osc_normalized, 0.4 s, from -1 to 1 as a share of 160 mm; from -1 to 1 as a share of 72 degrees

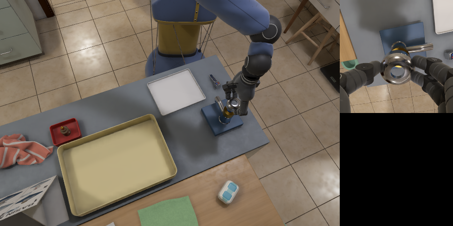R 798 149 1006, 1 0 -100, -99 -13 -1, 49, tips 0 -36 176, 15 35 178, -15 36 178. Camera 1245 -154 1872, -42 4 -90, 2 100 4

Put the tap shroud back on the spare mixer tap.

[-0.070, 0.102, -0.110, 0.000, -0.001, 0.067, 0.55, 0.000, 0.000, 0.000, 0.000, 0.000, 0.000, 0.000, 0.000, 0.000]
